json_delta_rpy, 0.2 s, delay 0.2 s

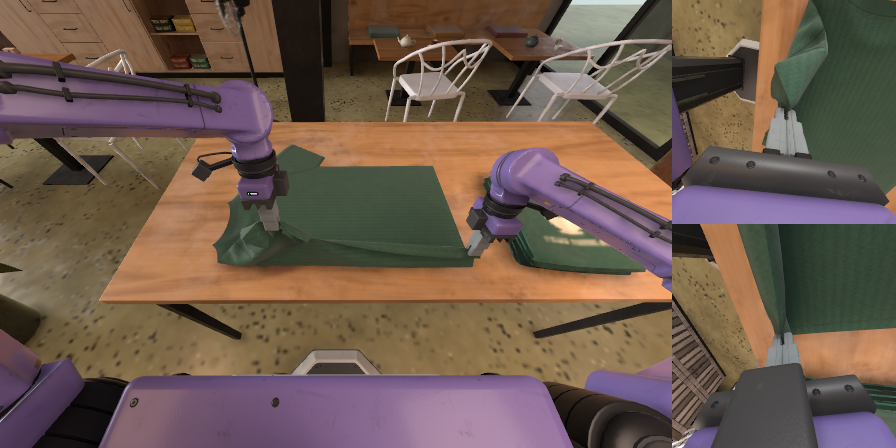R 389 -335 66, -21 0 -98, 98 0 -21, 3. L 397 133 163, -20 0 -98, 98 0 -20, 3. Base. Head 0 54. Camera 123 0 541, 58 0 -81, 0 -100 0

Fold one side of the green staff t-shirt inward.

{"right": {"position": {"x": -10.1, "y": 0.0, "z": 0.2}, "grip": 0.00}, "left": {"position": {"x": -10.0, "y": -0.2, "z": 0.7}, "grip": 0.00}, "base": {"forward": 11.3, "left": 0.0, "turn_left": 0.0}}
